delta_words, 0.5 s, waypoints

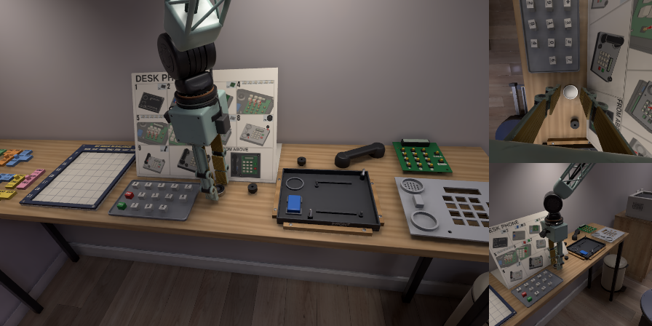R -127 488 555, 0 100 0, 35 0 94, 53. Camera 520, -6 61 79, 99 11 0

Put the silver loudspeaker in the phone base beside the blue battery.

R up 4 ccw 1 close 21
